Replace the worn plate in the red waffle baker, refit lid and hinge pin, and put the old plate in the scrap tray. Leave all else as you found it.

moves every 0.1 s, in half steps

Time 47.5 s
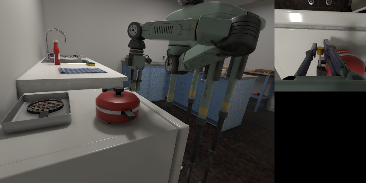C517 R502543404500600500550500413020e581486359

R485500493
R483500490
R479500488
R475500487
R472500485
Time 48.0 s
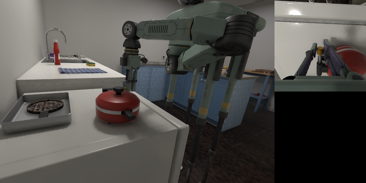C517 R496543401500600500551500414020e576486358

R468500483e480494498
R466500482
R468500483
R473500486
R478500489
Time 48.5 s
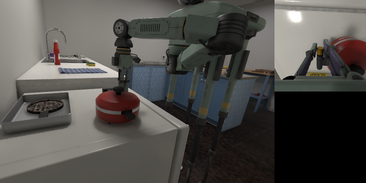C517 R488543396500600500550500414020e570485357

hold
R497500498
hold
hold
R498500499501498503514
hold
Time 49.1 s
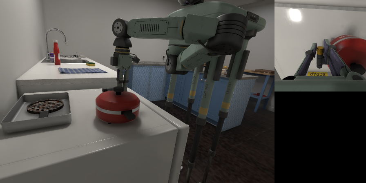C517 R487543396499600501551501414024e569486357

R500500500500500500500
hold
hold
hold
R502494501
R502482501
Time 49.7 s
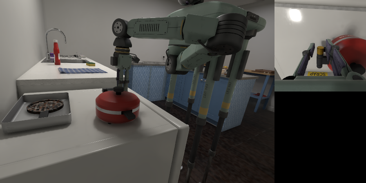C517 R487543396500600501551501414034e569486357

R503458502
R505430503e506468513
R514412508e512460519
R527406517e521462520
R544414524e531468519
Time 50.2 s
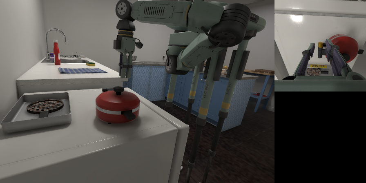C517 R490524398499600500551501414034e572478361

R559432531e539478517
R555458529e538488514
R541480520
R525494513
hold
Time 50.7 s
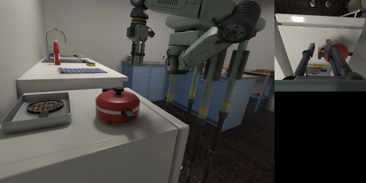C517 R502513404499600500551501414034e581475364

hold
hold
hold
hold
hold
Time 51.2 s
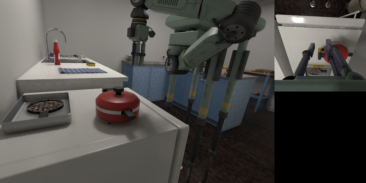C517 R503513404500600501551501414034e581475364

hold
hold
hold
hold
hold
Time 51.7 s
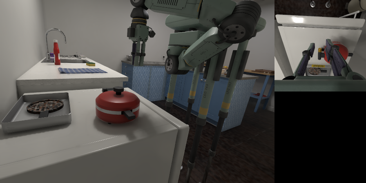C517 R503514404500600501551501414034e581475364

done
